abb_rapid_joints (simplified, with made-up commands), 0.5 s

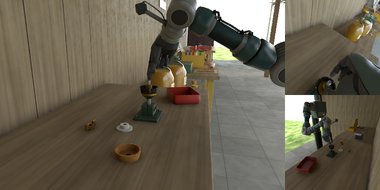R joints 26 25 -22 105 -3 -98 84, 591 -223 147, 27 15 -95, 49 -87 1, 15, tips 15 26 124, 15 68 125, 6 43 75, -10 40 66, -21 39 60. Torso joints 826. Camera 275 410 269, 46 -85 -26, -88 -48 1
MoveAbsJ [26.2,24.6,-22.3,104.6,-2.6,-97.8,84.2], v10, fine, tool0;
g_MoveTo 14.9;
Set_thumb [14.8,25.8,124.0];
Set_index [15.1,67.9,125.2];
Set_middle [6.2,43.4,74.5];
Set_ring [-9.7,40.3,66.4];
Set_little [-21.3,39.1,59.8];
Set_torso [826.2];

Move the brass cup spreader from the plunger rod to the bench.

MoveAbsJ [23.2,24.2,-22.9,101.7,-4.3,-92.5,86.1], v80, fine, tool0;
Set_thumb [14.6,25.6,124.0];
Set_index [14.9,68.3,125.2];
Set_middle [6.1,43.1,73.8];
Set_ring [-9.8,39.7,65.9];
Set_little [-21.1,39.3,59.3];
